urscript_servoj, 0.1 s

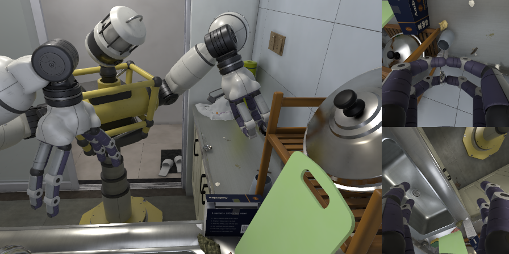R joints 118 42 -77 98 -66 115 128, 615 -308 191, 0 0 -100, -45 90 0, 202, tips 29 -117 235, 29 116 235, -29 116 235, -29 -116 235. L joints 147 25 -120 92 107 -82 24, 791 247 242, 46 20 -87, -78 55 -29, 0, tips 29 13 210, 29 -10 210, -29 -13 211, -29 13 211. Torso joints 327. Camera 1271 -437 678, -69 55 -46, 61 79 3
servoj([2.0547, 0.7327, -1.3377, 1.7188, -1.1497, 2.0133, 2.2285]) # right
rq_move(0) # right
set_thumb([0.029, -0.117, 0.235]) # right
set_index([0.029, 0.116, 0.235]) # right
set_middle([-0.029, 0.116, 0.235]) # right
set_ring([-0.029, -0.116, 0.235]) # right
servoj([2.5739, 0.4386, -2.0880, 1.6014, 1.8759, -1.4359, 0.4240]) # left
rq_move(255) # left
set_thumb([0.029, 0.013, 0.210]) # left
set_index([0.029, -0.010, 0.210]) # left
set_middle([-0.029, -0.013, 0.211]) # left
set_ring([-0.029, 0.013, 0.211]) # left
set_torso([0.327])

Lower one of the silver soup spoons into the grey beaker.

servoj([2.0544, 0.7325, -1.3373, 1.7183, -1.1497, 2.0120, 2.2281]) # right
servoj([2.5758, 0.4152, -2.1011, 1.6020, 1.8522, -1.4372, 0.4802]) # left
set_thumb([0.029, 0.011, 0.209]) # left
set_index([0.029, -0.008, 0.209]) # left
set_middle([-0.029, -0.009, 0.209]) # left
set_ring([-0.029, 0.010, 0.209]) # left
